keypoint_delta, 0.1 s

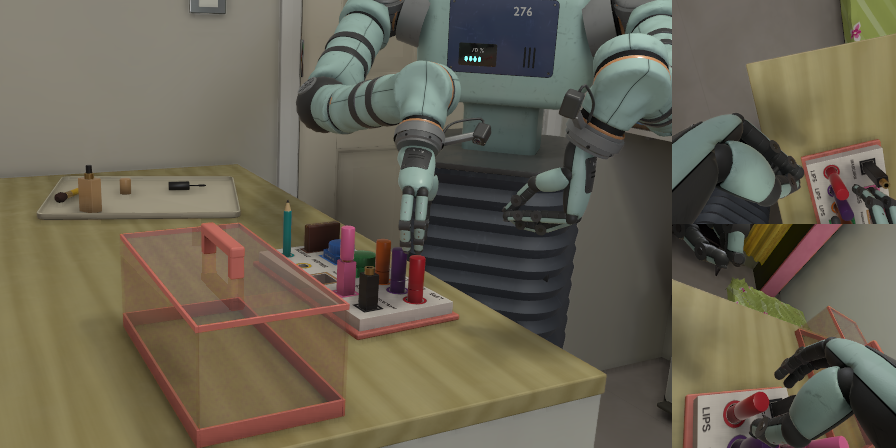R 113 289 975, 1 100 -2, -28 -1 -96, 44, tips 14 11 104, 20 67 105, 6 68 105. L 217 238 913, -79 47 40, -42 -88 21, 0, tips 10 -34 103, 18 -38 104, 3 -42 105. Base. Camera 1195, 1 27 96, 100 -4 0

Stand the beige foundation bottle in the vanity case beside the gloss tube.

R474471521502501504498501496t500498500i500501500m500501500 L500500500500500500500500500t501498499i501498500m500501499 B500500500
